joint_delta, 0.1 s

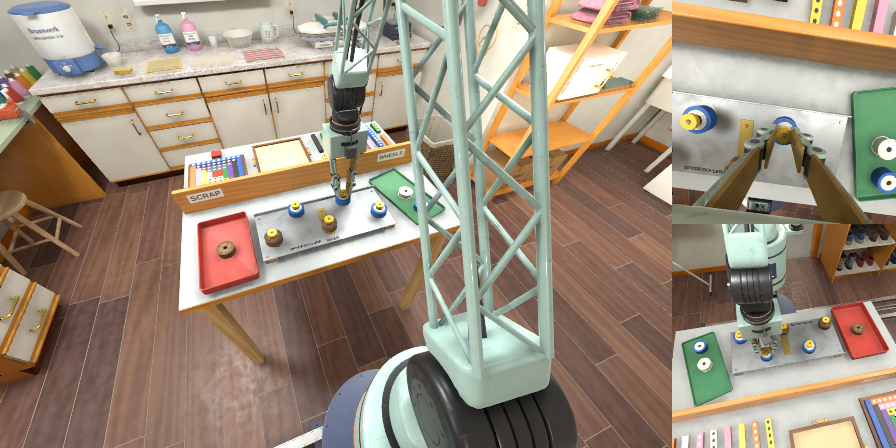R joints 6 36 116 0 29 -7, 706 -75 79, 0 0 -100, 0 -100 0, 30. Torso joints 143. Camera 53 184 707, 61 -22 -76, -33 -94 0

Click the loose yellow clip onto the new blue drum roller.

R500510503500486500489
